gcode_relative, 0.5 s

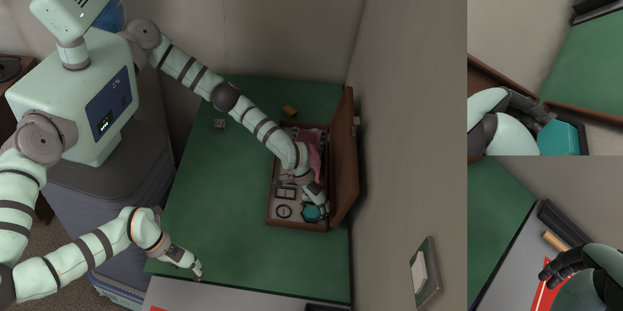R 414 -260 122, 0 0 -100, 100 -3 0, 44, tips 13 11 104, 18 68 105, 3 68 105. L 665 76 43, -1 0 -100, -95 31 1, 39, tips 13 -13 104, 18 -65 105, 3 -65 105. Base. Camera 689 -607 1025, -25 62 -75, 93 36 -2

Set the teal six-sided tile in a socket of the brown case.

T2 G91 G1 X-0.8 Y0.6 Z5.7 A0.0 B0.0 C0.0 S47.1
T2 M100 (thumb) 0.0 14.8 1.9
T2 M100 (index) 0.2 -12.0 1.4
T2 M100 (middle) -0.3 -9.8 1.6
